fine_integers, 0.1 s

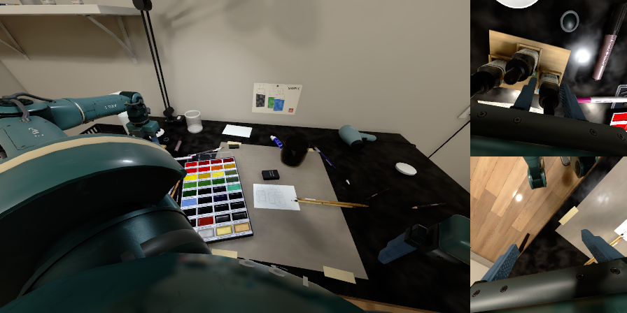R 333 -115 176, 0 0 -100, 0 100 0, 110. L 209 717 46, 0 0 -100, 62 -79 0, 42. Base. Head 46 41. Camera 88 60 477, 52 54 -66, 72 -70 0
33309,-11535,17555,3,31416,1,11000,20856,71736,4631,29658,10218,24,4183,0,0,0,7995,7224

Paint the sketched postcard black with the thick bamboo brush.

33329,-11556,17539,2,31415,1,11000,20856,71736,5331,29657,10214,23,4183,-3,4,2,7988,7223
